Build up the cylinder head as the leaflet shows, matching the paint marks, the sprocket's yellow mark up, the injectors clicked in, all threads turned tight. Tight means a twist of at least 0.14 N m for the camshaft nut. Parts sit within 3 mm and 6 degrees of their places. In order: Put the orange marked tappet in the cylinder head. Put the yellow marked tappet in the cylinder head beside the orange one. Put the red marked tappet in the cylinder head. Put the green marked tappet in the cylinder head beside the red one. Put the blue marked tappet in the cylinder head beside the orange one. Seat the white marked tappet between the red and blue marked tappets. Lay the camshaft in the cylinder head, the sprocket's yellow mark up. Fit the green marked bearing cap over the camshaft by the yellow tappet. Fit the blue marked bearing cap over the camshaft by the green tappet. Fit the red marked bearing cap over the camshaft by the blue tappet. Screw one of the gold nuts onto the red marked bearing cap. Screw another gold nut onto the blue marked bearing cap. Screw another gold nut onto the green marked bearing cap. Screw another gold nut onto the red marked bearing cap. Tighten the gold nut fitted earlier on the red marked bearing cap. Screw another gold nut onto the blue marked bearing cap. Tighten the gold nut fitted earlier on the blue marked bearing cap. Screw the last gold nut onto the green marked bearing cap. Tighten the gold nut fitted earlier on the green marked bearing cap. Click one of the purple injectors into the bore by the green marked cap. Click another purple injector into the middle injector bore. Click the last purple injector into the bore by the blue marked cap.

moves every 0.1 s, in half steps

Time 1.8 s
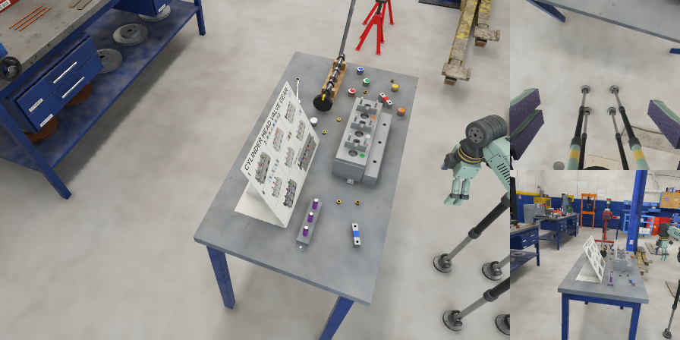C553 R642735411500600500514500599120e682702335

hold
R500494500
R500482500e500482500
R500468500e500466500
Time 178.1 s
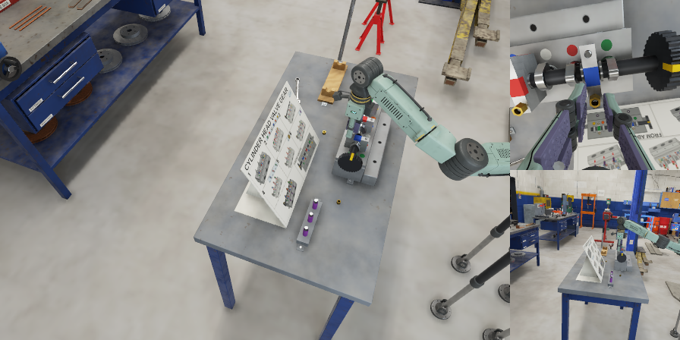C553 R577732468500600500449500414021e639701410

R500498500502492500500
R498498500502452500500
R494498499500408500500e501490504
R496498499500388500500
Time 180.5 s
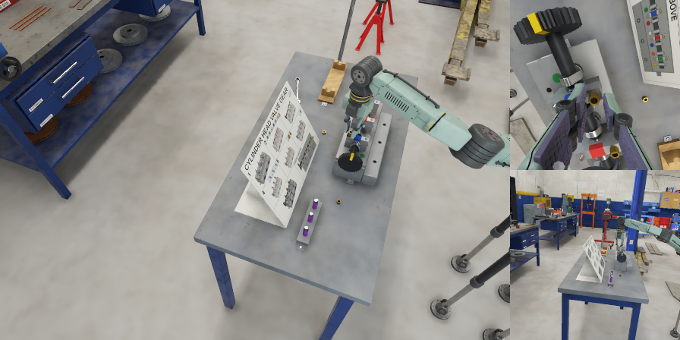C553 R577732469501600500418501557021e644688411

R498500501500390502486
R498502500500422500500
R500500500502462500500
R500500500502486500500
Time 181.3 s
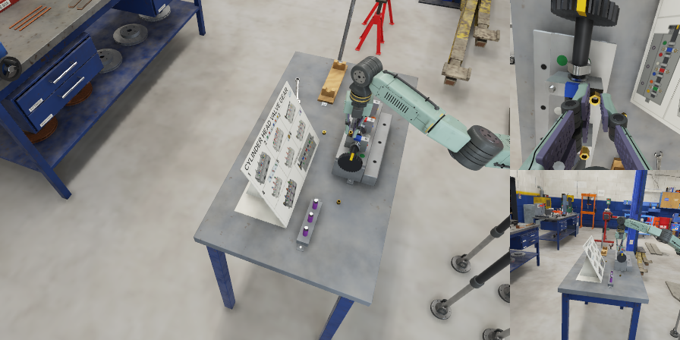C553 R577732469501600500405501532012e643690411

R500500500500612500500
R500500500500610500500e497512497
R500500498500612500500
R500500498500614500500
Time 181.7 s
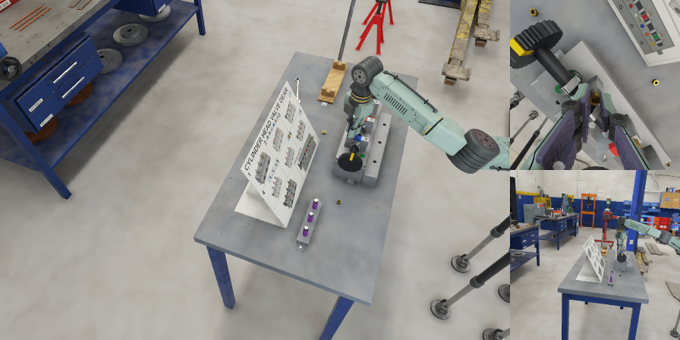C553 R577732468501600499459501591012e642693410

R500500498500612500500e497512495
R500500498500610500500
R500500498500612500500e497510497
R499500498500612500500
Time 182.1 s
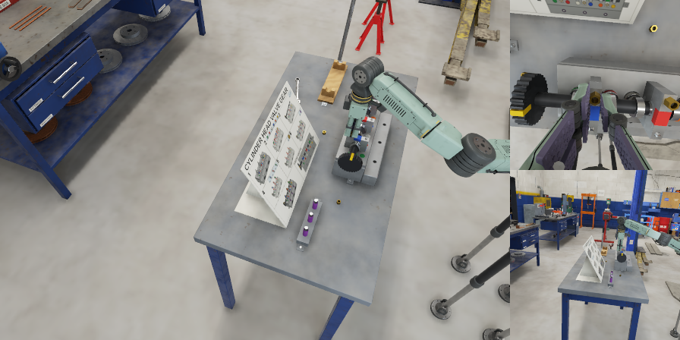C553 R578732468500600499530501595012e641696409

R499500498500610500500e496512499
R498500500500610500500
R498500500500610500500e496508501
R498500500500612500500
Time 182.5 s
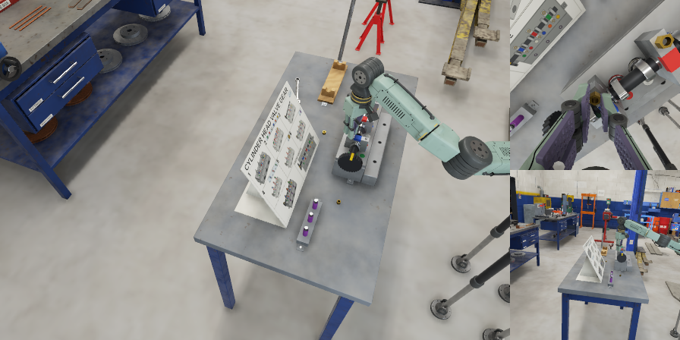C553 R577732468500600500590500543012e640699409

R498500500500610500500e498508500
R498500500500612500500
R498500500500610500500
R498500500500612500500e497500503
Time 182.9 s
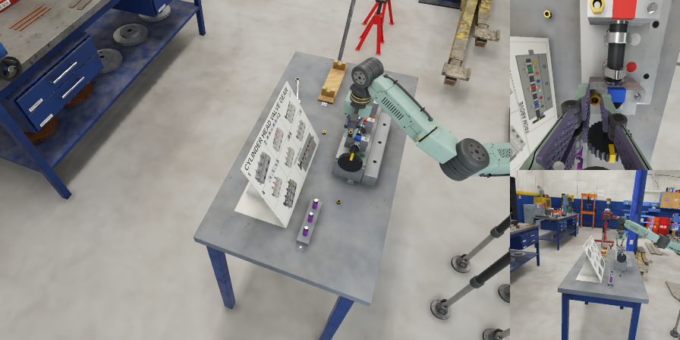C553 R577732468500600500589500455012e639701409

R498500501500612500500e506482499
R498500501500610500500
R498500501500610500500e500502502
R500500502500610500500
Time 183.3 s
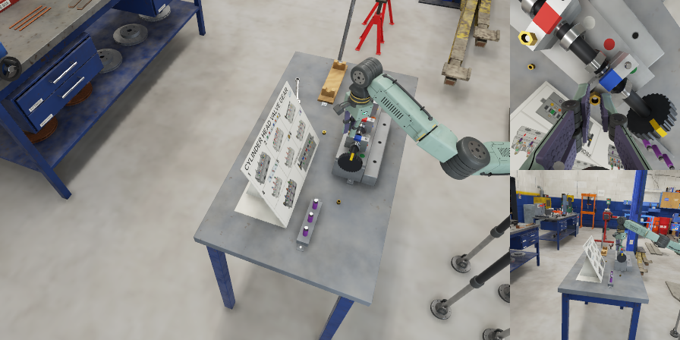C553 R576732468500600501528501404012e639700410

R500500502500612500500e497506503
R500500502500612500500
R500500502500602500500
R500500500500566500500e500502500
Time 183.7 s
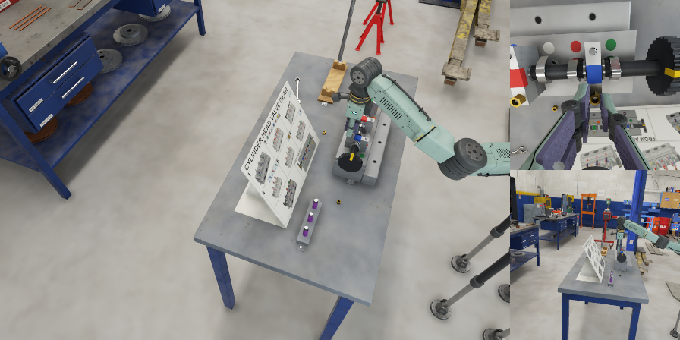C553 R576732468500600501457501410012e638702411

R500500500500524500500
hold
hold
R498500500500498502510
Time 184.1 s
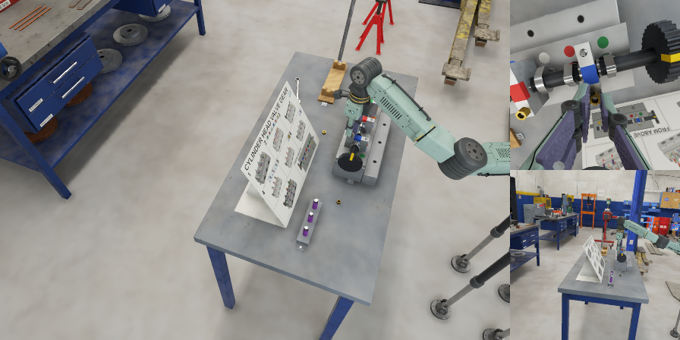C553 R576732468500600501441501420012e639701411

R498500500500498502509
hold
hold
R500500500500492500500
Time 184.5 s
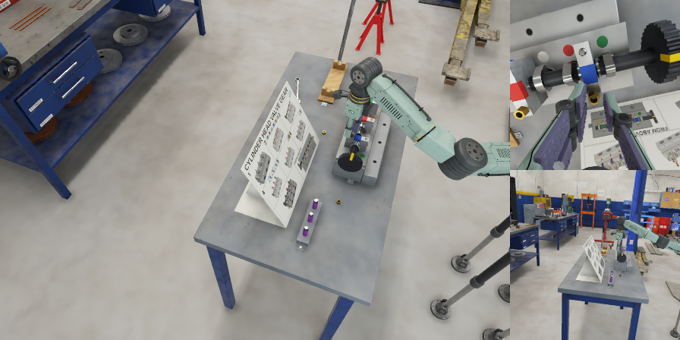C553 R576732468500600500441500419021e639701410

R500498498500452500500
R500498498500410500500e502494499
R500500498500388500500
R500500498500386500500e505490497
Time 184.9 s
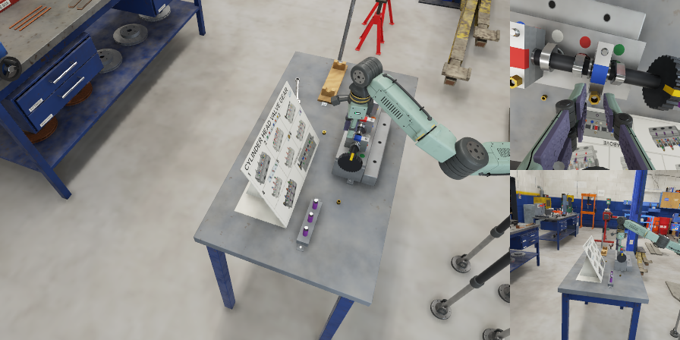C553 R576732468499600500492500400021e639701410

R500500498500384500500
R502500499502384500500e505488495
R502500499502384500500
R503500497500384500500e505486497
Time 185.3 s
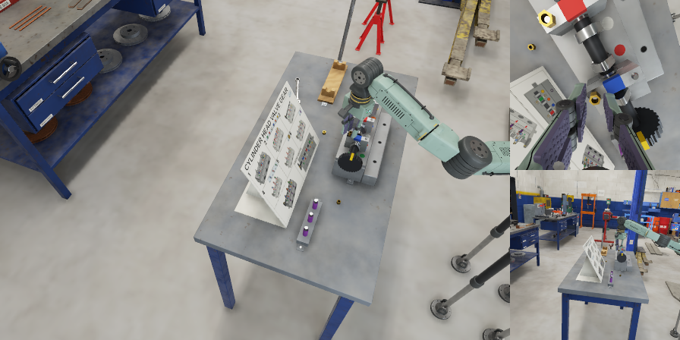C553 R576732468499600500571501429021e640698409

R502500499500384500500
R502500500500386500500e504486501
R502500500500382500500
R502500500500384500500e506484499
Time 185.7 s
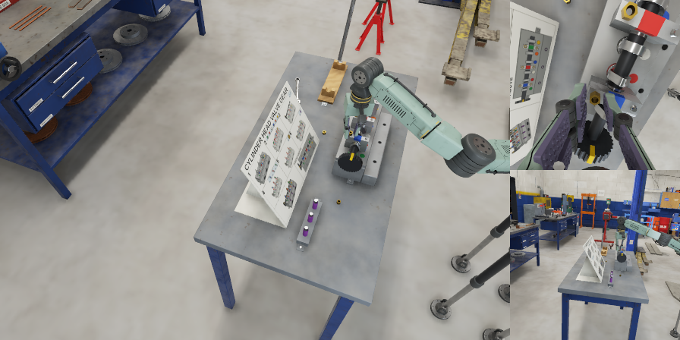C553 R577732467500600499600500506021e641696409

R503500503502382500500
R503500503502384500500e506484499
R501500502500386500500
R500500502500382500500e507482504
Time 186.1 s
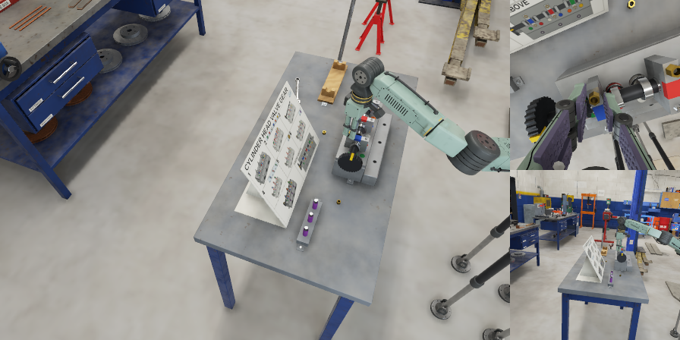C553 R577732468500600499560501580021e642693409

R500500502500384500500
R500498500500384500500e507482504
R500500502502384500500
R499500504500386500500e507484506
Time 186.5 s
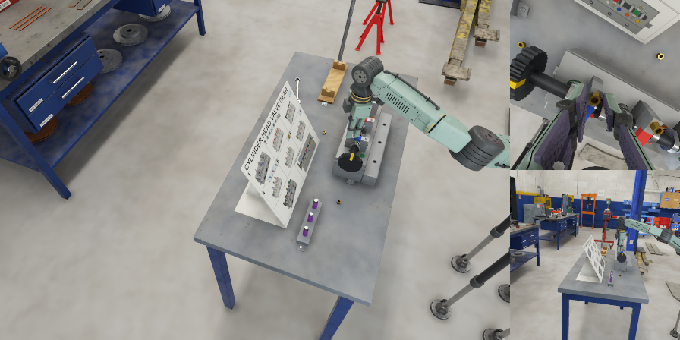C553 R577732468500600500479500598021e644689410

R500500502500382500500e499498504
R498500501500382500500
R496500501502386500500
R498500501500390500486e498504501
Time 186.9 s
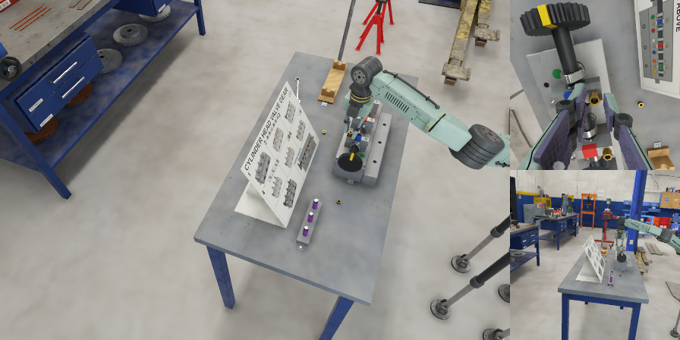C553 R577732469500600500412500547021e644688411

R500500502500424500500
R500502500500460500500
R498500500
R498500500500504500500
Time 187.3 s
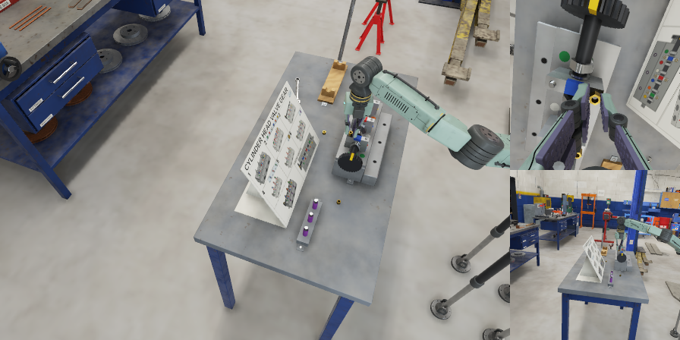C553 R577732469501600500401501511013e643689411

R500500500500548502500
R500500500500592502500
R500500500500616500500e494514499
R500500498500618500500
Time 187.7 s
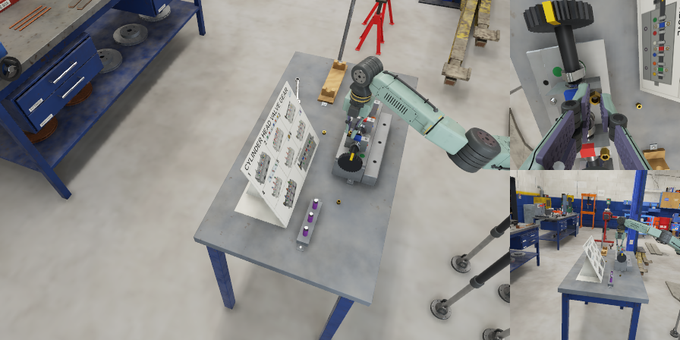C553 R577732469500600500421500561012e642692410

R500500498500620500500e495514497
R500500498500620500500
R500500498500618500500e497514497
R499500498500620500500
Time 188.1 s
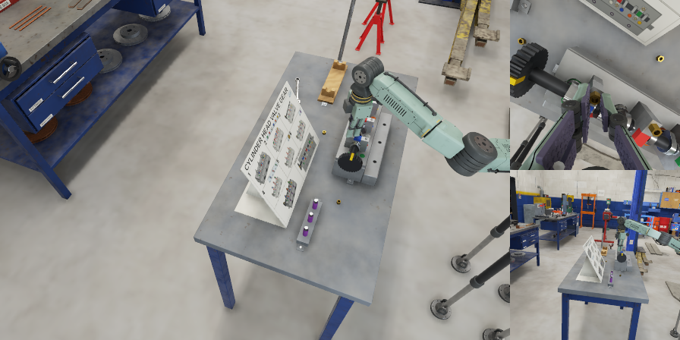C553 R578732468500600500496500600012e641695409

R499500498500620500500e496512499
R499500498500618500500
R498500500500616500500e496510499
R498500500500618500500
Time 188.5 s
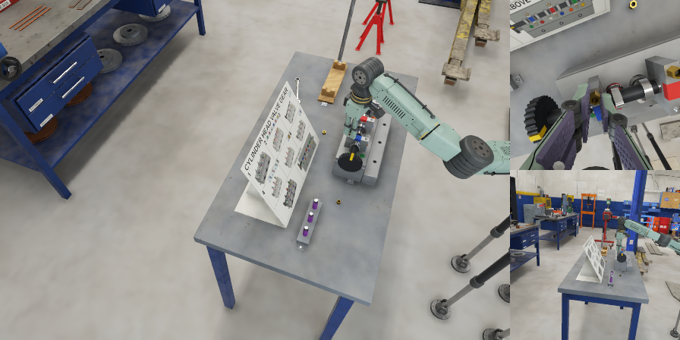C553 R577732468500600500566500575012e640698409

R498500500500618500500e496510501
R498500500500618500500
R498500500500616500500e498508500
R498500500500618500500
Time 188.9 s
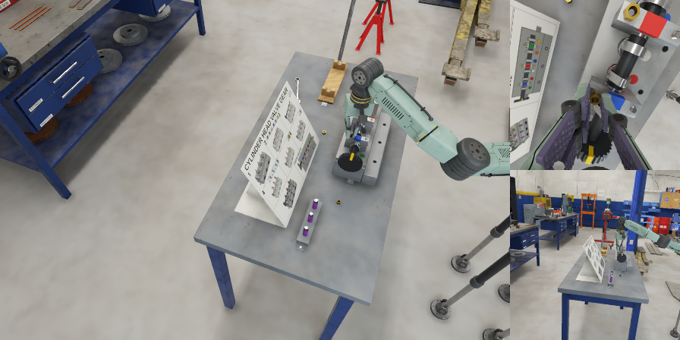C553 R577732467500600500599500487012e639700409

R498500501500620500500e497504503
R498500501500618500500e504488501
R498500501500618500500e504488501
R500500502500618500500
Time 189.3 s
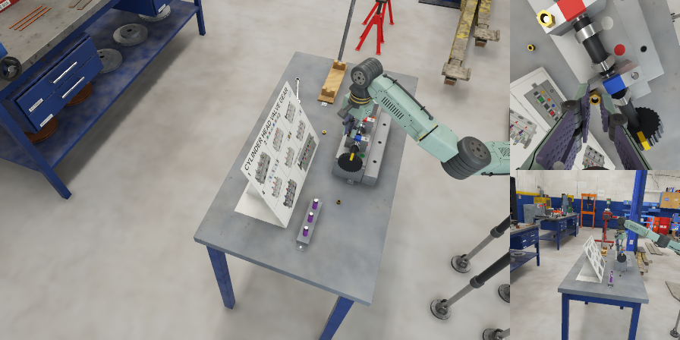C553 R576732468500600500553500415012e640699410

R500500502500618500500e498506501
R500500502500616500500
R500500502500618500500
R500500502500610500500e497506503
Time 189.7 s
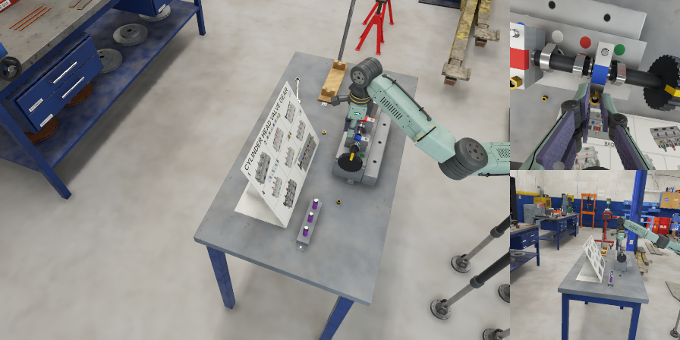C553 R576732468500600500470500404012e639702410

R500500500500570500500
R500500500500526500500
hold
hold
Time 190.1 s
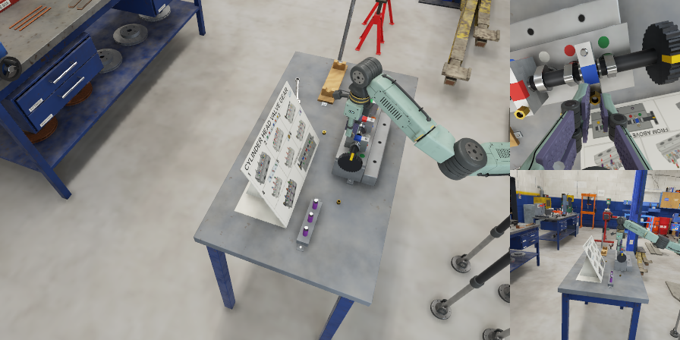C553 R576732468500600501442500419012e638702410

R500500500500500500510
R498500500500500500509
hold
R500500500
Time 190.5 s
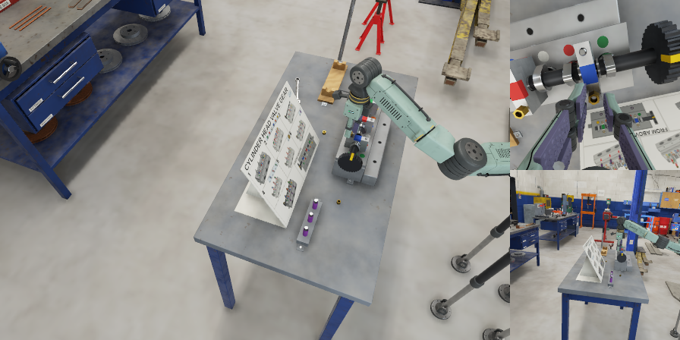C553 R576732468500600501442501419021e638702411

R502500500500492500500
R500500498500452500500
R500500498500408500500e503492497
R500500498500386500500
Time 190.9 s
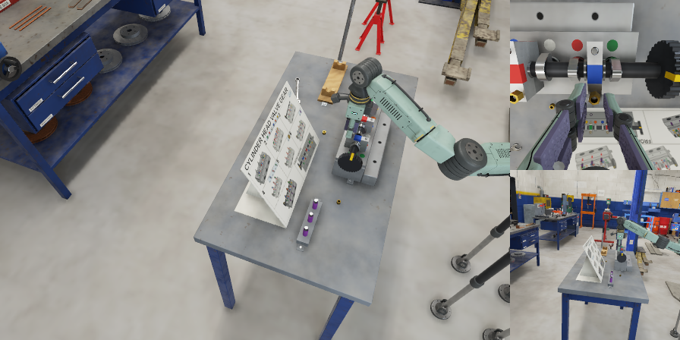C553 R576732468500600500472500404021e639701410

R500498498500384500500e505488497
R501500496500384500500
R501500496500384500500e505490495
R502500499500386500500
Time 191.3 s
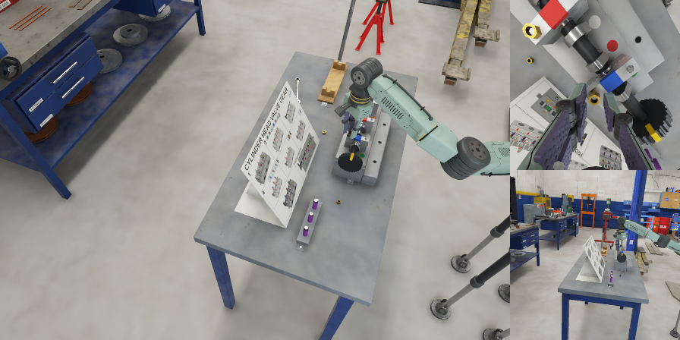C553 R576732468500600500555500417021e640699409

R502500499500384500500e505488497
R502500500500384500500
R502498500500384500500e507486497
R504500501500382500500
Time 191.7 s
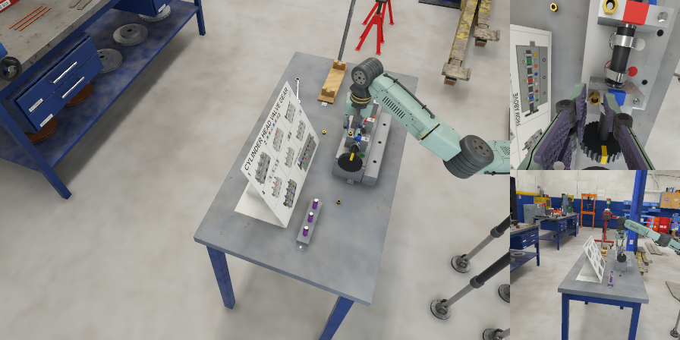C553 R577732468500600500599500486021e641697409

R504500501500382500500e506484499
R501500502500386500500
R501500502500386500500e506484501
R501500502500384500500
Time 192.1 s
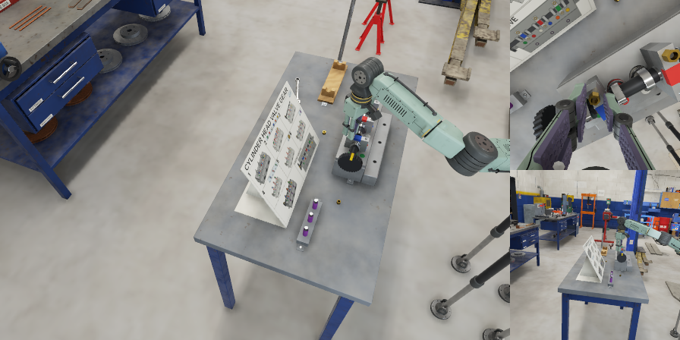C553 R577732468500600499574500567021e642694409

R501500502500384500500e508482502
R500500502502382500500
R500498502500384500500e507482506
R500500502500384500500
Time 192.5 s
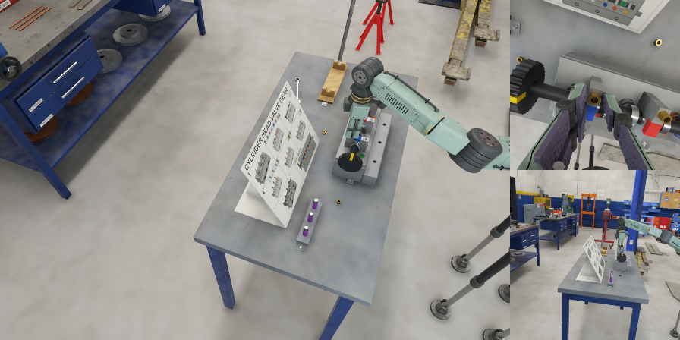C553 R578732468501600500498500600021e643690410

R499500504500384500500e507482506
R498500501500384500500e503494503
R498500501500382502500
R498502501500386500500
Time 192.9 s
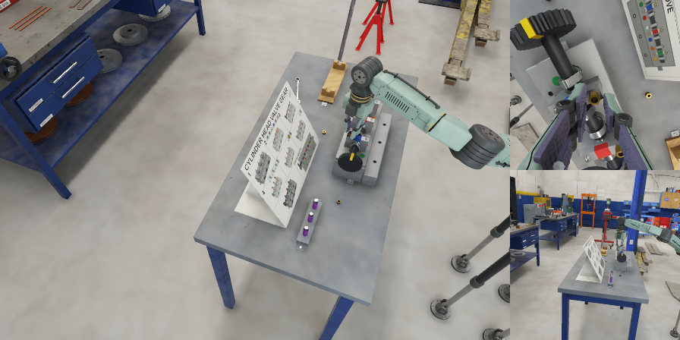C553 R577732469500600500423500564021e644688411

R498500501500390500486e498506500
R498498500500424500500
R498500500500460500500
R500500500500484500500
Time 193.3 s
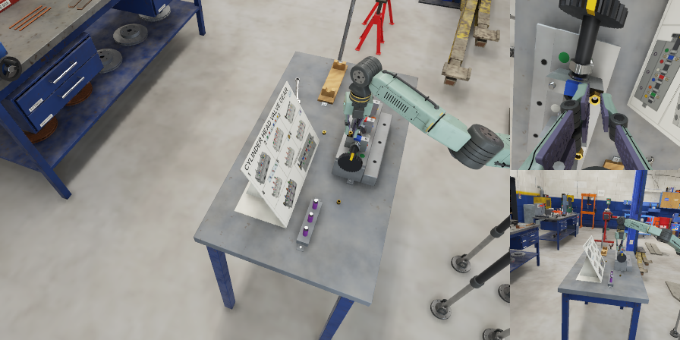C553 R577732469501600500401501511013e643689411

R498500500500504502500
R500500500500550502500
R500500500500594500500
R502500500500614500500e493518496
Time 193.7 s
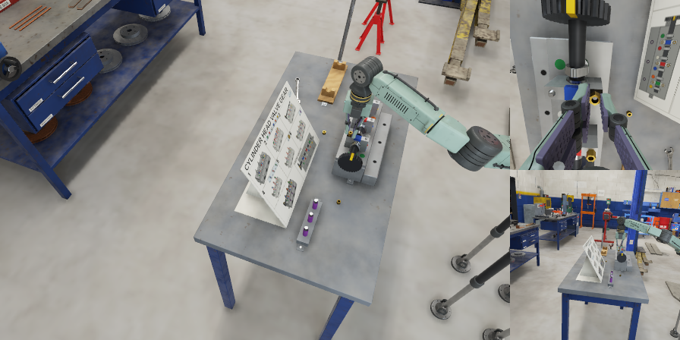C553 R577732469500600500405500532012e643691410

R502500500502618500500
R500500498500620500500e495514497
R500500498500620498500
R500500498500620500500e494514499
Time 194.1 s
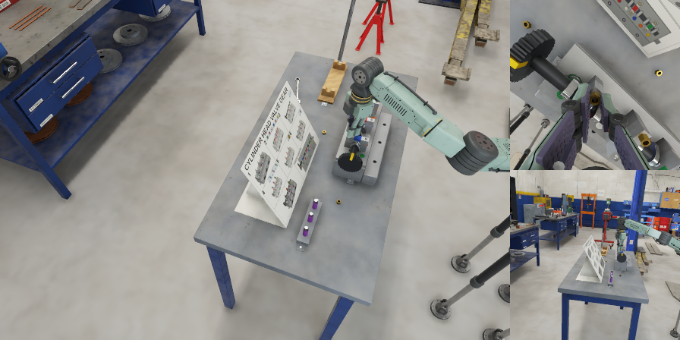C553 R577732468500600500475500597012e641695409

R500500498500616500500
R500500498500616500500e497510497
R499500498500618500500
R499500498500618500500e496510499
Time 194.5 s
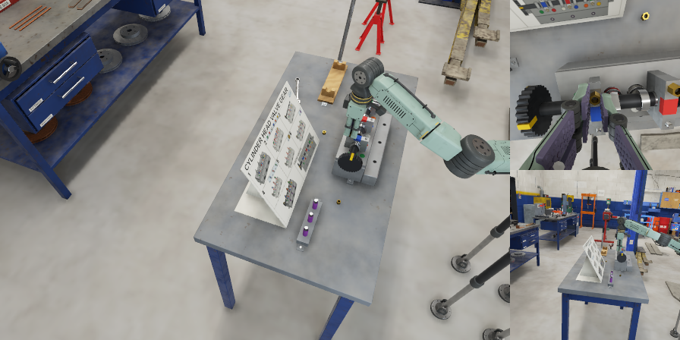C553 R577732468500600500558500582012e640697409

R498500500500618500500
R498500500500618500500e496510501
R498500500500620500500
R498500500500618500500e498508500
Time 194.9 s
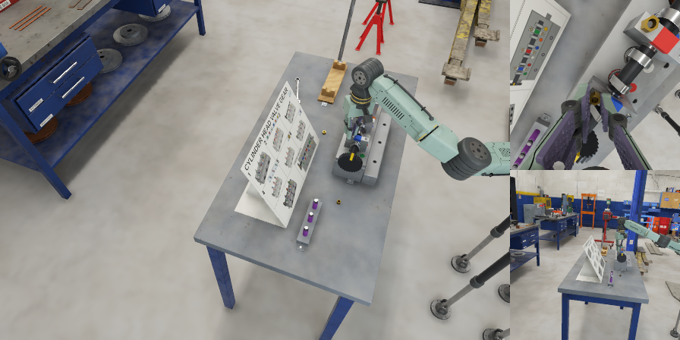C553 R577732467500600500598500520012e639700409

R498500500500618500500
R498500500500618500500e502492500
R498500501500620500500e504486501
R498500501500618500500
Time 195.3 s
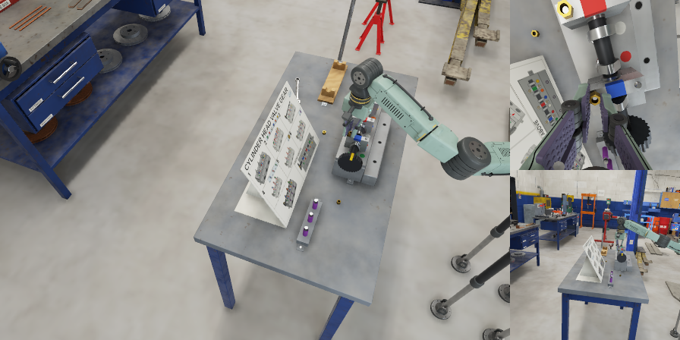C553 R576732468500600500570500429012e640699409

R498500501500618500500e497506503
R498500501500618500500
R500500502500618500500e497508503
R500500502500618500500
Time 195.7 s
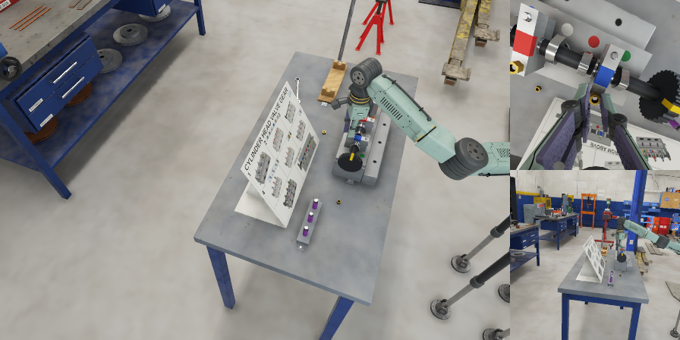C553 R576732468500600500501500400012e639701410

R500500502500610500500e497508503
R500500500500570500500
hold
R498500500500504500500
